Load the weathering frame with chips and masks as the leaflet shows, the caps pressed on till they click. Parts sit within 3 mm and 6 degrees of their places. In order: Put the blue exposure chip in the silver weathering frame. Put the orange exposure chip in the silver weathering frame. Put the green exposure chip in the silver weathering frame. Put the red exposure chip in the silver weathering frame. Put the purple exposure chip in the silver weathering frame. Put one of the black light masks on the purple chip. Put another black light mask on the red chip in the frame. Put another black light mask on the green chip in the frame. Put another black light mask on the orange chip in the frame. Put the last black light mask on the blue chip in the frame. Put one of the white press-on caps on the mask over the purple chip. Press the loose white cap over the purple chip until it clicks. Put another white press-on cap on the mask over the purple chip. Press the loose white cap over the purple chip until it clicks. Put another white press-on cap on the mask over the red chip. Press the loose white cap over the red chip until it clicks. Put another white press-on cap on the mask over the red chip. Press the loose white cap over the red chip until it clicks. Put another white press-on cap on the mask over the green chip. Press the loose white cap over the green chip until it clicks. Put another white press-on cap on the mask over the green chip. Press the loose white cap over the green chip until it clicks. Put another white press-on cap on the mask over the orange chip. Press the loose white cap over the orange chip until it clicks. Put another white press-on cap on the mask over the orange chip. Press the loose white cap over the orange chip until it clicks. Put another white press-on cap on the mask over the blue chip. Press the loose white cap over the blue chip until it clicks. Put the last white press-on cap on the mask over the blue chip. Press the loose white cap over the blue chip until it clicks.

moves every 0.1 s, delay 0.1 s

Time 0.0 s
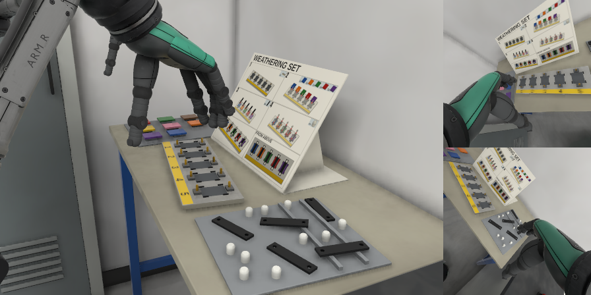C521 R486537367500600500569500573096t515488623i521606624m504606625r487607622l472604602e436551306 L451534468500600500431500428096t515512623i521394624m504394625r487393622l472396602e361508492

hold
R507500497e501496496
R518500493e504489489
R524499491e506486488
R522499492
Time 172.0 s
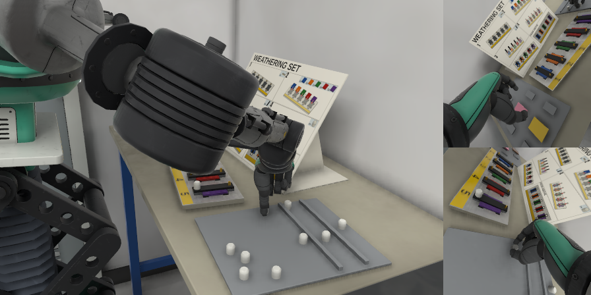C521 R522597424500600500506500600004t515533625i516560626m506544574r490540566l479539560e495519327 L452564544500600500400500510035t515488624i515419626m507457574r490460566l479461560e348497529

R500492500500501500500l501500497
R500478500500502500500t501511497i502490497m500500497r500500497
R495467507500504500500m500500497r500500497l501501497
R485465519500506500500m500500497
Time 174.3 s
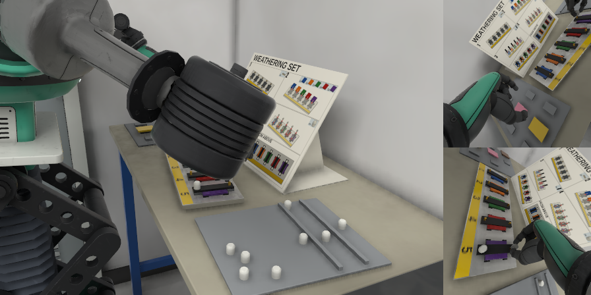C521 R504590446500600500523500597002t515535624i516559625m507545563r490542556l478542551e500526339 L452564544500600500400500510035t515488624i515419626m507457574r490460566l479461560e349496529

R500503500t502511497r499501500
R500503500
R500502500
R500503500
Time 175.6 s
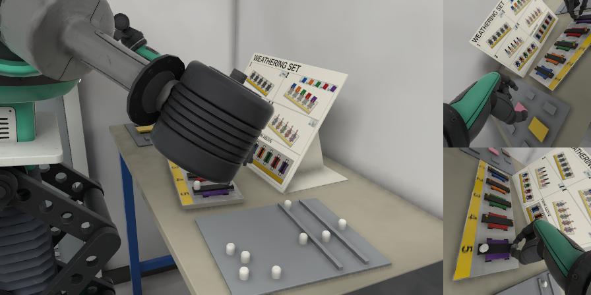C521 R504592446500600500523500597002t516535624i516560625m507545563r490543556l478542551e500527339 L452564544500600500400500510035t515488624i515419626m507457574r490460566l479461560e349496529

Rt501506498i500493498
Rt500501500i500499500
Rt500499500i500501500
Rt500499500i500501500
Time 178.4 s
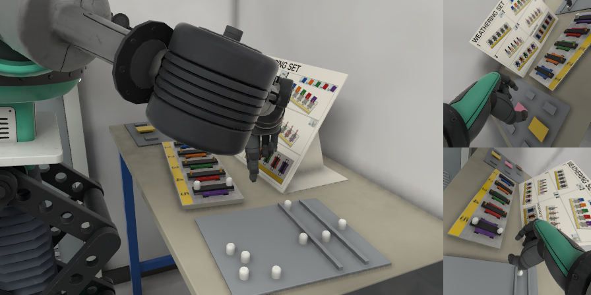C521 R518583436500600500492500600022t515521624i515574625m506543574r490540566l479539559e500517333 L452564544500600500400500510035t515488624i515419626m507457574r490460566l479461560e349496529

R530502487500481500500
R528507488500482500500
R522516490500483500500
R514520494500487500500
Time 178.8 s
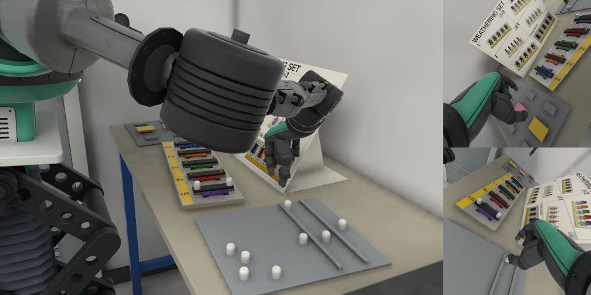C521 R532585431500600500464500593022t515521624i515573625m506543574r490540566l479539559e503520340 L452564544500600500400500510035t515488624i515419626m507457574r490460566l479461560e349496529

R507518497500493500500
R502511499
R500506500
hold
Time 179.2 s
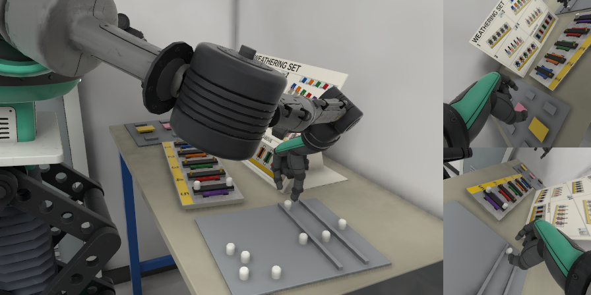C521 R535591430499600500456499590022t515521624i515573625m506543574r490540566l479539559e503522343 L452564544500600500400500510035t515488624i515419626m507457574r490460566l479461560e349496529

R500501500
hold
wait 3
R500506500t500505500i500495500
R501513499499500499500e501501503
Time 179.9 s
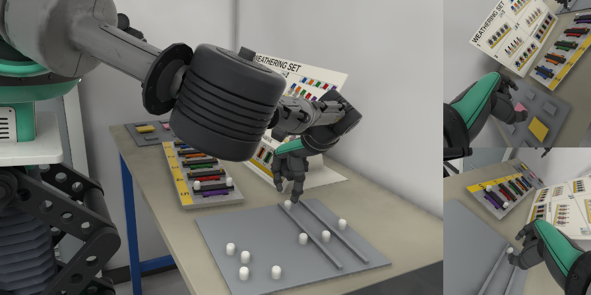C521 R535592430499600500456499590022t515521624i515573625m506543574r490540566l479539559e503523343 L452564544500600500400500510035t515488624i515419626m507457574r490460566l479461560e349496529

R501515499t500505500i500495500
R501511499t500504500i500495500
R500506500t500504500i500495500
Rt500504500i500495500
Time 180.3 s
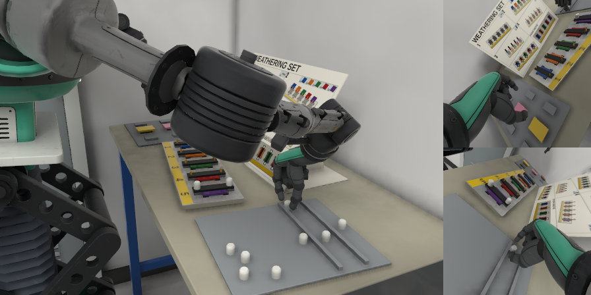C521 R535597429500600499456501590013t515527624i516567626m506543574r490540566l479539559e503524344 L452564544500600500400500510035t515488624i515419626m507457574r490460566l479461560e349496529

Rt500504500i500495500
Rt500504500i500494500
Rt500504500i500499500
Rt500504500
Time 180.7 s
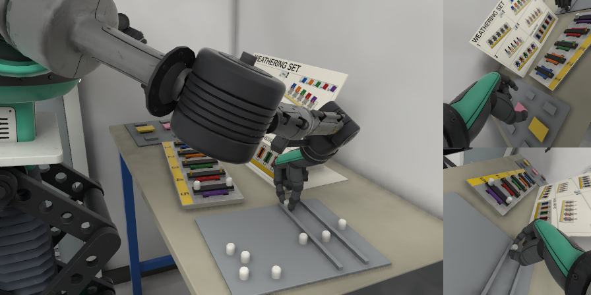C521 R535597430500600499456501590005t515532624i515562626m506543574r490540566l479539559e503524345 L452564544500600500400500510035t515488624i515419626m507457574r490460566l479461560e349496529

Rt500505500
Rt500502499i501495499
Rt500505498i501490497m500500498r500500498l500500498
Rt500503499i501491498m500500497r500500497
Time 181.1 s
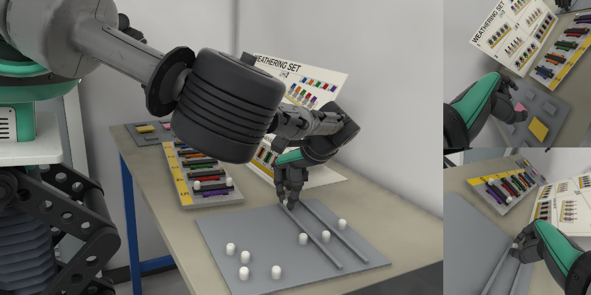C521 R535597430500600499456501590003t515535624i516562626m506544574r490540566l479539559e503524344 L452564544500600500400500510035t515488624i515419626m507457574r490460566l479461560e349496529

Rt500504499m500500497l500500497
Ri501494499m500500497r500500497
Rt501506498i501495499m500500497l501501498
Rm500500497r500501498l501501498
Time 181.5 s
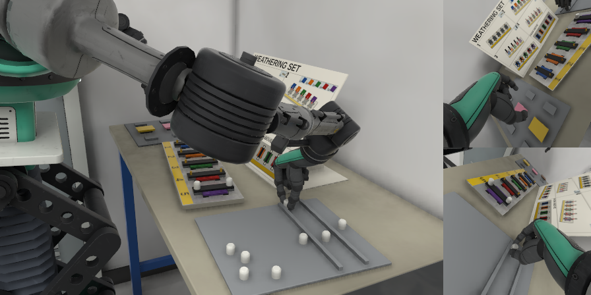C521 R535597430500600499456501590003t515534624i516560626m506544570r490540562l478539556e503524344 L452564544500600500400500510035t515488624i515419626m507457574r490460566l479461560e349496529

hold
hold
Rt500505499m500500499r500501499l500500499
hold
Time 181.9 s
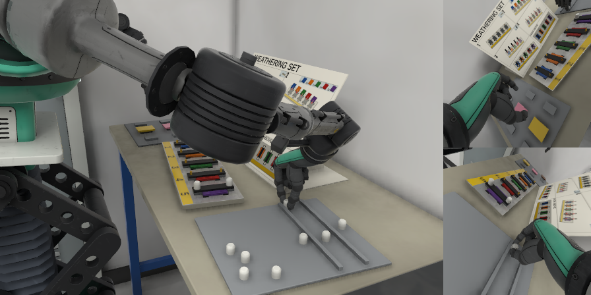C521 R535597430500600499456501590002t515535624i516560626m506544568r490541561l479540555e503524344 L452564544500600500400500510035t515488624i515419626m507457574r490460566l479461560e349496529

hold
R499486500500501500500
R497472501500504500500
R488463507501509500500
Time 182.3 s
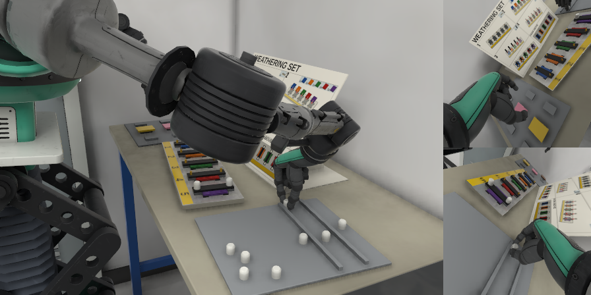C521 R535594430500600499457501590003t515534624i516560626m506544568r490542560l479540554e503522342 L452564544500600500400500510035t515488624i515419626m507457574r490460566l479461560e349496529

R475466514500514500500
R462478522500516500500t501506498i501494498r500500499
R455490527500517500500t501507498i501493498m500500499e499493493
R452499529500517500500t501508497i501492497m500500498r500501498l500501499e501497500
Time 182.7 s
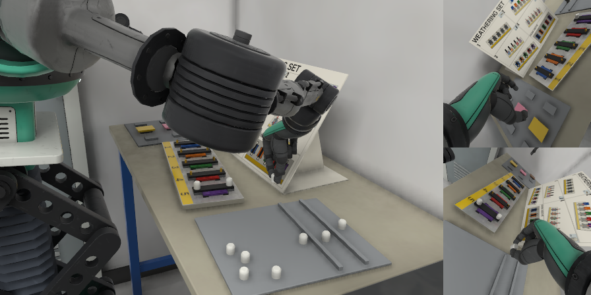C521 R526583434501600499472501596003t515534624i516560626m506544567r490542560l479540554e502518338 L452564543500600500400500510035t515488624i515419626m507457574r490460566l479461560e349496529

R452500529501517500500t501509497i501491497m500500497r500501498l500501498
R451500529501517501500t501510497i501490497r500501498
R450501528500518501500t502511497i502489497m500501498r500501498l500501498
R451500529500518500500m500501498
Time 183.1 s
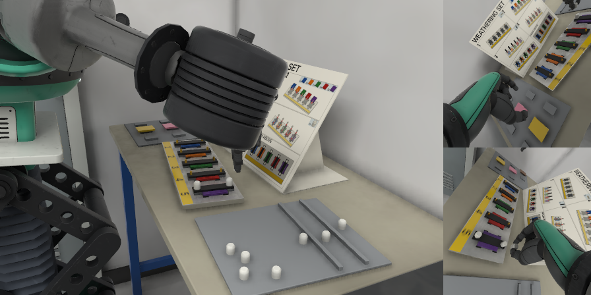C521 R506583446500600499495501600002t515535624i516559625m506544565r490542558l478541552e503519339 L452564544500600500400500510035t515488624i515419626m507457574r490460566l479461560e349496529

R452501528500517500500
R458504525501514500500t501511497i501489496
R466508520501511500500
R480512512
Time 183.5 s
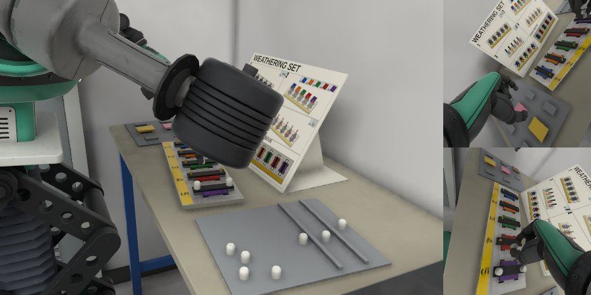C521 R487584456500600499518501598002t516535624i516559626m506545563r490543556l478542551e503528350 L452564544500600500400500510035t515488624i515419626m507457574r490460566l479461560e349496529

R491512505500502499500t501508498i501493498
R498509501t500505499i500496499m500500501l501499501
R499505500m500499502r500499501l501499502
R500502500m500499503r500499502
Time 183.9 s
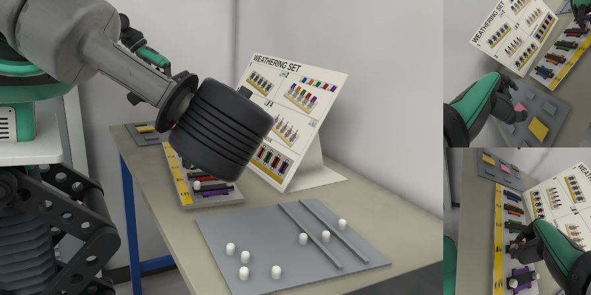C521 R481588460500600500523500597003t516534625i516560626m506545563r490543556l478542551e502534355 L452564543500600500400500510035t515488624i515419626m507457574r490460566l479461560e349496529

Ri501495498
hold
hold
hold
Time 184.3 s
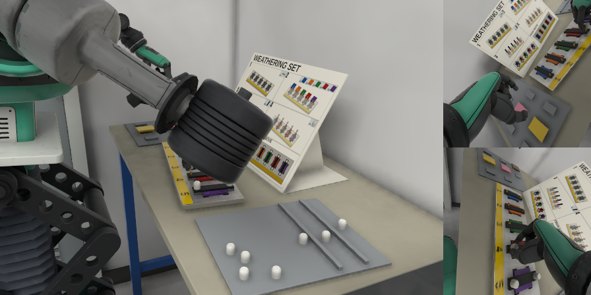C521 R481589460500600500523500597002t516534625i516560625m507544566r490542558l479541553e502534354 L452564544500600500400500510035t515488624i515419626m507457574r490460566l479461560e349496529

R500500500
R501501500
R502503500
R501503500
R500503500
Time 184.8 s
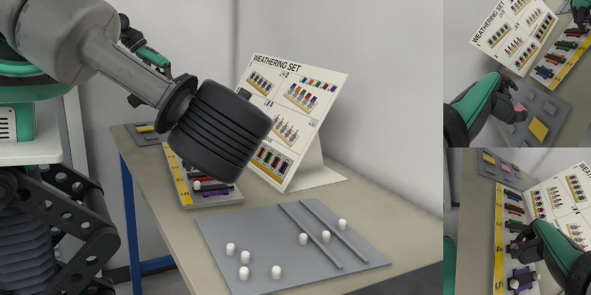C521 R482589460500600500523500597002t516534625i516560625m507544566r490542558l479541553e501534354 L452564544500600500400500510035t515488624i515419626m507457574r490460566l479461560e349496529

R500503500
R500503500
R500503500
R500503500
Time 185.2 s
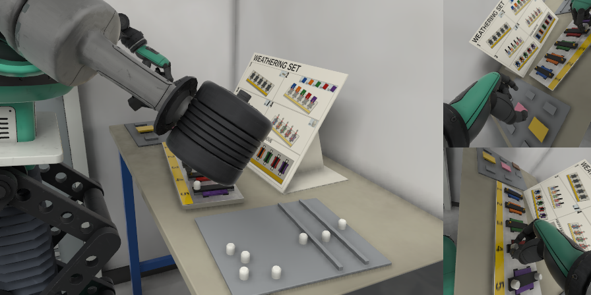C521 R482590460500600500523500597002t516534625i516560625m507544566r490542558l479541553e501535354 L452564544500600500400500510035t515488624i515419626m507457574r490460566l479461560e349496529

R500504500
R500505500
hold
hold
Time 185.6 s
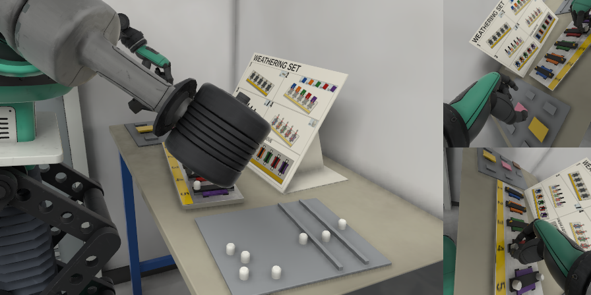C521 R482592460500600500523500597003t516534625i516560625m507544566r490542558l479541553e501535354 L452564544500600500400500510035t515488624i515419626m507457574r490460566l479461560e349496529

hold
hold
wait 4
Rt500504499i500497500m500500501r500500501l500500501
R500500499500500501500t500501500i500499500m500500501r500500501l500500501
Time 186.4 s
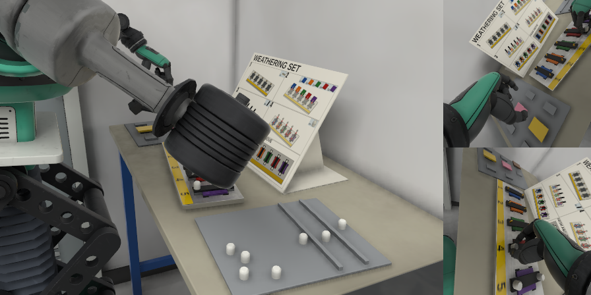C521 R482592460500600500523500597002t516534625i516560625m507544566r490542558l479541553e501535354 L452564544500600500400500510035t515488624i515419626m507457574r490460566l479461560e349496529

Rt500499500i500501500m500500499r500500499l500500499
R500499500t500498500m500500499r500500499l500500499
Rt500498500i500502500
R500497500t500497500i500503500
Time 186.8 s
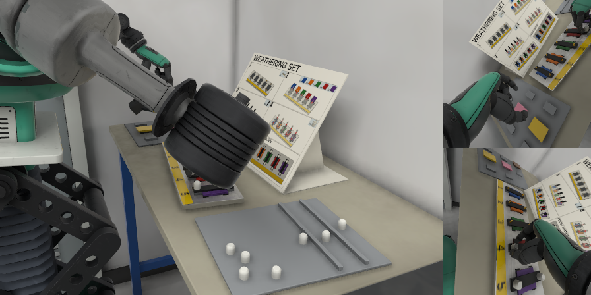C521 R482592460500600500523500597005t516533625i516561626m507544566r490542558l478541553e501535354 L452564544500600500400500510035t515488624i515419626m507457574r490460566l479461560e349496529

R500491499m500500501r500500501l500500501
R500485498t500498500i500501500m500499503r500498503l501499503
R499487494m500498504r500497504l501499504
R498493489m500498504l500500503
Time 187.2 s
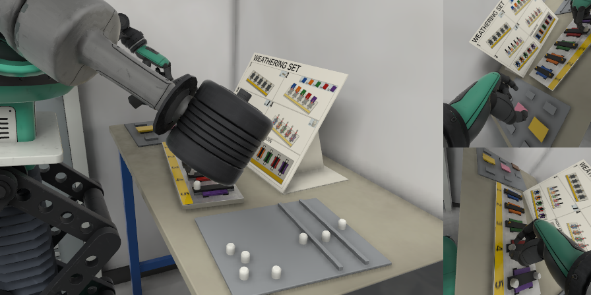C521 R482588459500600500523500597008t515530625i516564626m507543568r490540561l479540555e502534353 L452564544500600500400500510035t515488624i515419626m507457574r490460566l479461560e349496529

R499499489m500499503r500500502l500500503
R499502494i499500500m500500502r500500502
R500506497m500500502r500500502
R500508497m500501502r500500502l500499501
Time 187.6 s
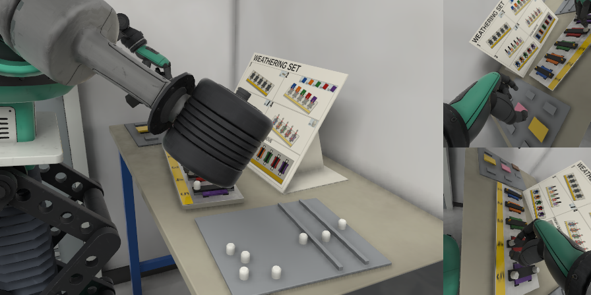C521 R481588456500600500523500597008t515530625i515564626m507542572r490539564l479540558e501533350 L452564543500600500400500510035t515488624i515419626m507457574r490460566l479461560e349496529

R501507497
Rr500501501
R501506498m499501501r500501501l500500501
hold
hold
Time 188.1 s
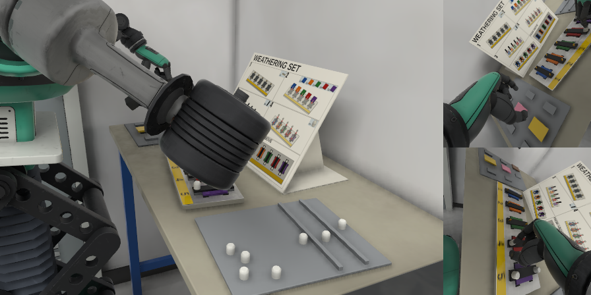C521 R481589456500600501523499597008t515530625i515564625m506543573r491540566l478539559e500533349 L452564544500600500400500510035t515488624i515419626m507457574r490460566l479461560e349496529

R502495494t500495500i500505500
R504485488t500491500i500511500
R509481475m500500501
R513487461i500505500
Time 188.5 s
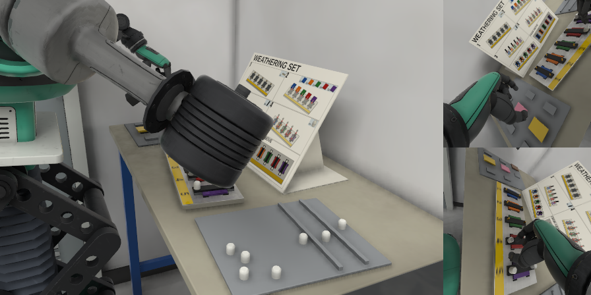C521 R483584451500600500523500597021t515523625i515573626m506543574r490540566l478539560e501530344 L452564544500600500400500510035t515488624i515419626m507457574r490460566l479461560e349496529

R516494452
R516498451i500499500
R517500451
R517500451
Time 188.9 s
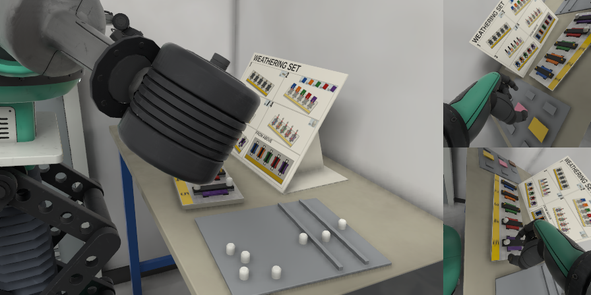C521 R490583431500600500523500597022t515521625i515573626m506543575r490540566l478539560e493519324 L452564543500600500400500510035t515488624i515419626m507457574r490460566l479461560e349496529

R517500450
R516500450
R517500450
R517500451
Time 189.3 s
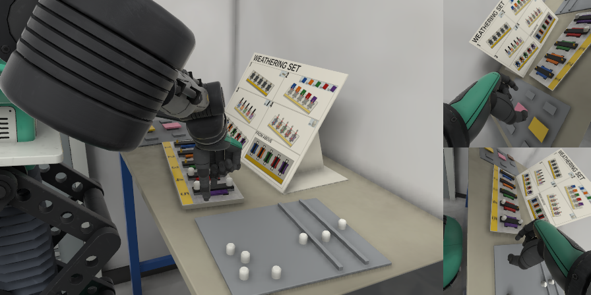C521 R496583414500600500523500597022t515521625i515573626m506543575r490540566l478539560e483508312 L452564544500600500400500510035t515488624i515419626m507457574r490460566l479461560e349496529

R517502451
R516504453
R512512463
R508520475
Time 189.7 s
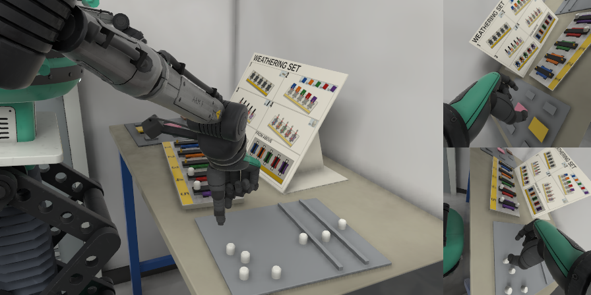C521 R503584395500600500524500597022t515521625i515573626m506543575r490540566l478539560e470496304 L452564544500600500400500510035t515488624i515419626m507457574r490460566l479461560e349496529

R504521488
R502515495
R501508499
R500504500
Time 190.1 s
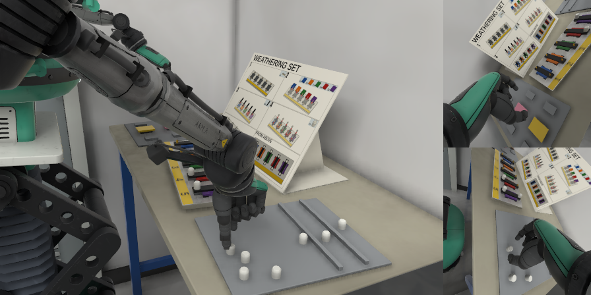C521 R505591390499600500523500597022t515521625i515573626m506543575r490540566l478539560e470496304 L452564544500600500400500510035t515488624i515419626m507457574r490460566l479461560e349496529

hold
hold
hold
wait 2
R500506501500500499500t500506500i500495500
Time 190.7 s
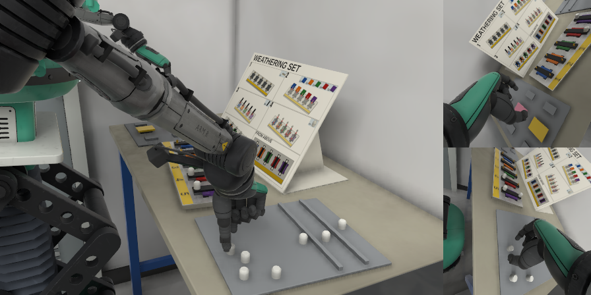C521 R505592390499600500523500597022t515521625i515573626m506543575r490540566l478539560e470496304 L452564544500600500400500510035t515488624i515419626m507457574r490460566l479461560e349496529

R500512503
R499514502t500506500i500495500
R500511501t500505500i500495500
Rt500505500i500495500
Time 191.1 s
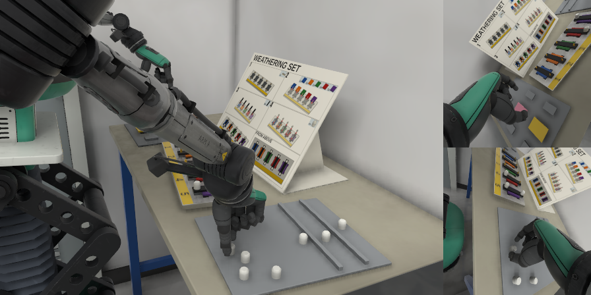C521 R505597391500600500523500597013t515528625i516568626m506543575r490540566l478539560e473499305 L452564544500600500400500510035t515488624i515419626m507457574r490460566l479461560e349496529

R500502500t500505500i500494500
Rt500505500i500494500
Rt499505500i500494500
Rt499505500i500494500
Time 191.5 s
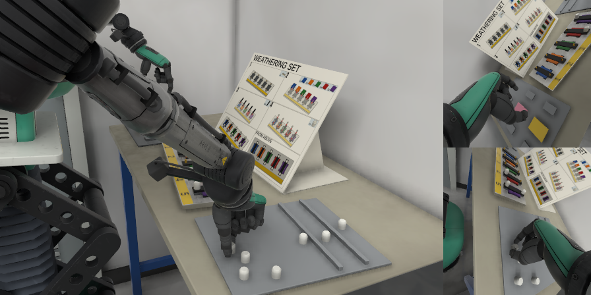C521 R505597391500600500523500597004t515533625i516561626m506543575r490540566l478539560e473499305 L452564544500600500400500510035t515488624i515419626m507457574r490460566l479461560e349496529

Rt500504499i500496499m500500499
Rt501508497i501492497m500500498r500500498l501500498
Rt502511496i502489496m500500497r500500497
Ri502490496m500500497l501500497
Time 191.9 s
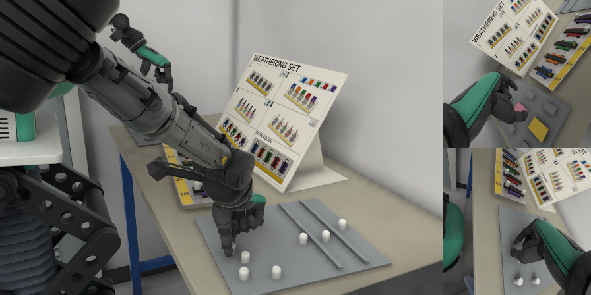C521 R505597391500600500523500597001t515535625i516559625m506543573r491540564l479539558e473499305 L452564544500600500400500510035t515488624i515419626m507457574r490460566l479461560e349496529

Rt501513496i502489496m500500497r500500497
Rt501509498i501492498m500500497r499500497l500500498
R500492500t500506498i500495499m500500497l500500498
R500478501m500500497r500501497l500500498
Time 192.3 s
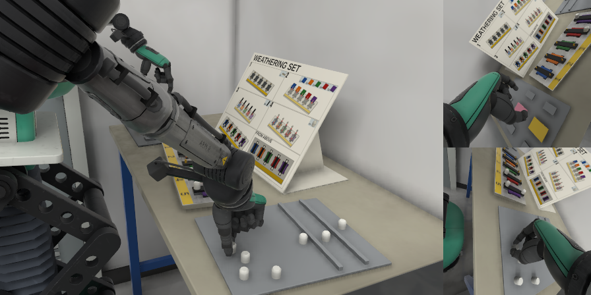C521 R505597391500600500523500597001t515535625i516559626m506544570r490540561l479539556e473499305 L452564544500600500400500510035t515488624i515419626m507457574r490460566l479461560e349496529

R500468509t501506498m500500497r500501498l500501498
R498465523
R497473538r500501500
R497486550
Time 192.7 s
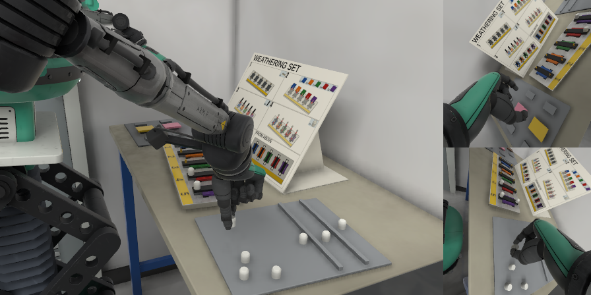C521 R504584399500600500523500597002t515535624i516559626m506544566r490541559l478540554e473498305 L452564543500600500400500510035t515488624i515419626m507457574r490460566l479461560e349496529

R497496556
R498499558e541533531
R497499557t501507498i501493498e540530537
R497499557t501508498i501492497r500500499e538528542
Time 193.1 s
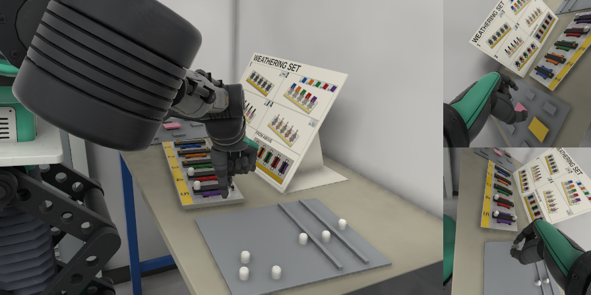C521 R503583422500600500523500597002t515535624i516559626m506544566r490542559l479540554e488511317 L452564543500600500400500510035t515488624i515419626m507457574r490460566l479461560e349496529

R496500557t502510497i502491497m500501498r499501498l500501499
R496500557t502511497i502490497l500501498
R496499557t502512496i502489496m500501498r500501498
R496499556t502512496m500500498
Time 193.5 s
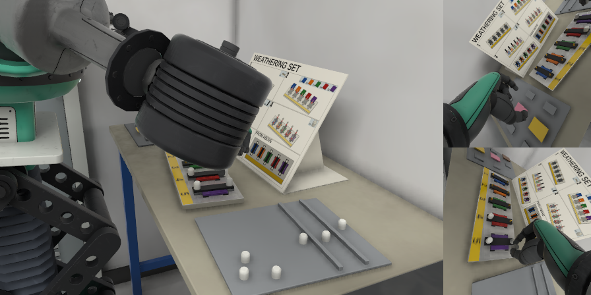C521 R501583445500600499523501597001t515535624i516559625m506545564r490543557l478541552e500522337 L452564544500600500400500510035t515488624i515419626m507457574r490460566l479461560e349496529

R497502552l500500499
R497507546m500500499e510514545
R498510533e505510533
R499512517e501507517
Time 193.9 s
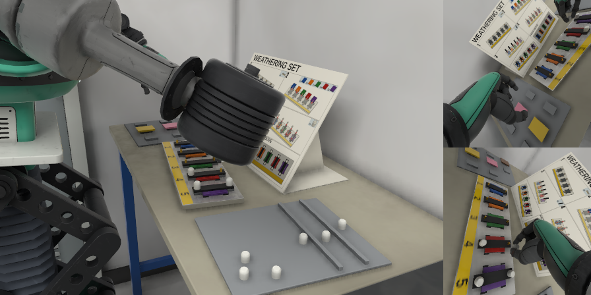C521 R499585464500600499523501597001t515536624i516558625m506545563r490543556l478541551e505528356 L452564544500600500400500510035t515488624i515419626m507457574r490460566l479461560e349496529

R499511504
R500507500t502508498i501492498r500500499
R500503500t501505499i500495499m500500501r499500500
Rm500500502r500500501l501500501
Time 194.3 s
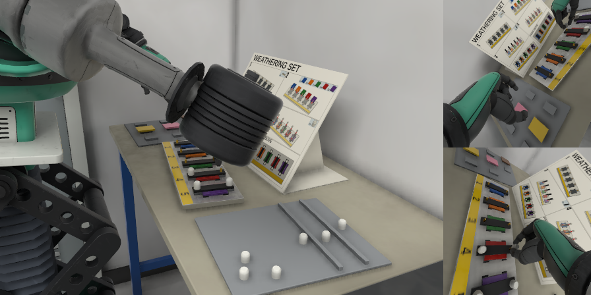C521 R499588465500600500523500597002t516535624i516559626m506545563r490543556l478541551e505530357 L452564543500600500400500510035t515488624i515419626m507457574r490460566l479461560e349496529

Rm500499503r500499502l501499502
R500500499r500499502
hold
hold
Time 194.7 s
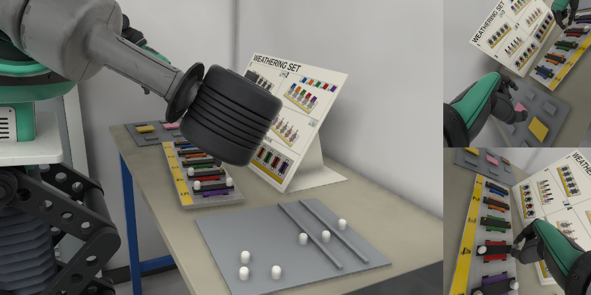C521 R499589465500600500523500597001t516535624i516559626m506544566r490542558l479540553e504530357 L452564544500600500400500510035t515488624i515419626m507457574r490460566l479461560e349496529

hold
R500501500
R500502499
R499503499
R499504499
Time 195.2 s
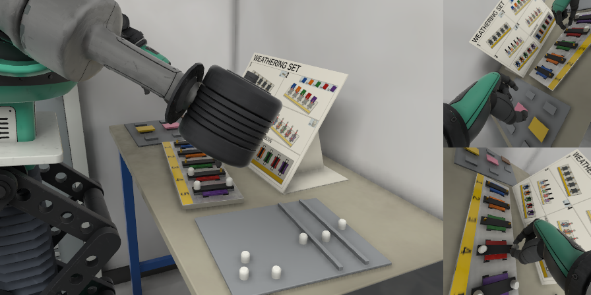C521 R499589465500600500523500597001t516535624i516559626m506544566r490542558l479540553e504530357 L452564544500600500400500510035t515488624i515419626m507457574r490460566l479461560e349496529

R500505500
R500504500
R500503500
R500503500
